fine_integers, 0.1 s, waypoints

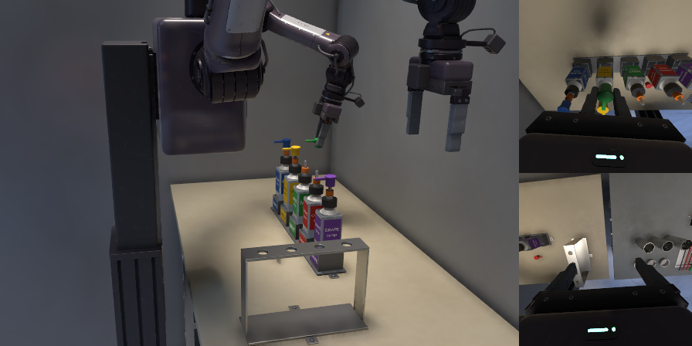R 376 -400 450, 0 0 -100, 0 -100 0, 110. L 440 309 269, -26 4 -97, -14 -99 -1, 27. Base. Camera -83 -1129 634, 22 93 -29, 97 -23 1
37578,-40027,45002,-31399,6,31,11000,44041,30894,26904,-30813,2176,4076,2743,0,0,0

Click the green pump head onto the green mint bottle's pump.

37559,-40052,44983,-31396,7,8,11000,42706,28215,27551,-30944,1479,4126,26,5,1,-2
